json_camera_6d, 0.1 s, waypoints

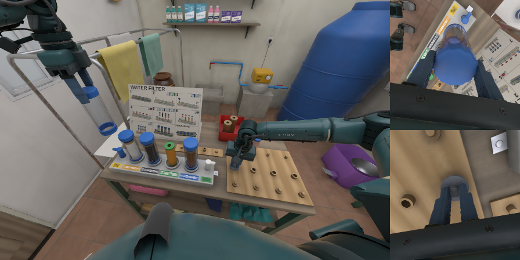R 184 157 598, -2 75 66, -96 -20 20, 14. L -325 -109 395, 0 74 67, -24 -65 72, 57. Base. Head -13 42. Camera 561, 0 -74 -67
{"right": {"position": [0.184, 0.157, 0.598], "rotation": [-0.284, 0.633, -0.720, -0.959, -0.199, 0.203], "gripper": 0.014}, "left": {"position": [-0.325, -0.109, 0.395], "rotation": [-0.972, 0.160, -0.173, -0.236, -0.650, 0.723], "gripper": 0.057}, "base": [0.000, 0.000, 0.000], "head": [-0.224, 0.733]}

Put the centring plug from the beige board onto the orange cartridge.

{"right": {"position": [0.184, 0.140, 0.582], "rotation": [-0.284, 0.636, -0.718, -0.959, -0.199, 0.204], "gripper": 0.000}, "left": {"position": [-0.325, -0.110, 0.395], "rotation": [-0.972, 0.157, -0.176, -0.236, -0.651, 0.722], "gripper": 0.047}, "base": [0.000, -0.001, -0.001], "head": [-0.227, 0.733]}
